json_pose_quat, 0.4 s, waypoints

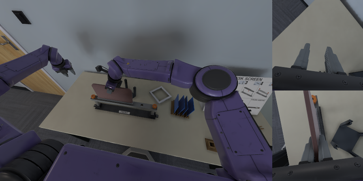R 435 233 258, 0 39 -92, 100 -1 0, 11. L 544 584 244, 28 20 -94, 59 -81 1, 38. Base. Camera 121 13 707, 60 11 -79, 18 -98 0
{"right": {"position": [0.435, 0.233, 0.258], "rotation": [0.141, -0.695, -0.690, -0.144], "gripper": 0.011}, "left": {"position": [0.544, 0.584, 0.244], "rotation": [0.052, -0.935, -0.307, -0.168], "gripper": 0.038}, "base": [0.000, 0.000, 0.000]}

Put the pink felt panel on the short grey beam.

{"right": {"position": [0.436, 0.234, 0.245], "rotation": [0.143, -0.696, -0.690, -0.142], "gripper": 0.001}, "left": {"position": [0.545, 0.584, 0.243], "rotation": [0.052, -0.935, -0.307, -0.167]}}
